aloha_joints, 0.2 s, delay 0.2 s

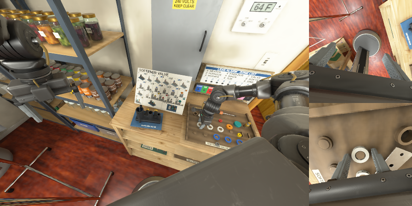R joints 84 68 -120 109 -56 -13 65, 375 -474 864, 0 0 -100, 88 -48 0, 50. L joints 150 13 -140 116 -46 46 -165, 435 196 1245, -10 10 -99, 25 -96 -13, 110. Torso joints 830. Head -20 48. Camera 124 -27 1524, 63 -23 -74, -34 -94 0
[2.620, 0.227, -2.435, 2.020, -0.810, 0.810, -2.886, 1.00, 1.461, 1.193, -2.101, 1.894, -0.978, -0.227, 1.140, 0.45, 0.830, -0.349, 0.838]

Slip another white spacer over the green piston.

[2.620, 0.227, -2.435, 2.020, -0.810, 0.810, -2.886, 1.00, 1.462, 1.192, -2.100, 1.894, -0.981, -0.226, 1.142, 0.33, 0.830, -0.349, 0.838]
